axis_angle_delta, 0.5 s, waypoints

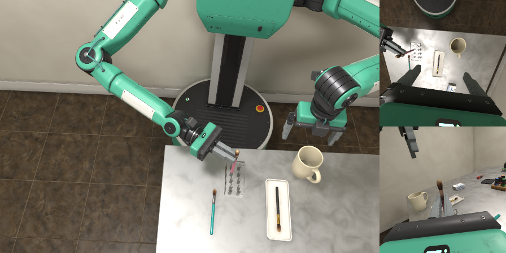R 633 25 143, 44 90 -1, 90 -44 -2, 8. L 622 206 289, 0 0 -100, 0 100 0, 110. Camera 1158 -53 1092, -54 -6 -84, -14 99 2

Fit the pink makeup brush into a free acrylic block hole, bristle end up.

right position: 0.0 0.1 -1.0; rotation: 0.64 -0.76 0.02 0.4; gripper: 0.0
left position: 0.0 0.0 0.0; rotation: 0.11 -0.99 -0.02 0.1
